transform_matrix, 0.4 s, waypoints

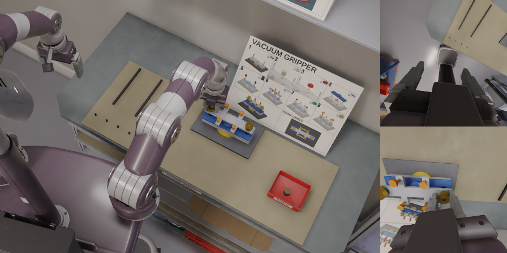R 533 -308 115, -1 0 -100, 1 100 0, 29. L 396 142 370, 0 0 -100, 0 -100 0, 94. Base. Camera -349 -407 1627, 46 9 -88, 25 -97 3
right matrix: -1.000 0.010 -0.008 0.533 0.010 1.000 -0.002 -0.308 0.008 -0.002 -1.000 0.115; gripper: 0.029
left matrix: 1.000 0.000 0.004 0.396 0.000 -1.000 -0.004 0.142 0.004 0.004 -1.000 0.370; gripper: 0.094
base: 0.000 0.000 0.000

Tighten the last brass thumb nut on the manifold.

right matrix: -1.000 0.010 -0.002 0.534 0.010 1.000 -0.006 -0.308 0.002 -0.006 -1.000 0.115; gripper: 0.044
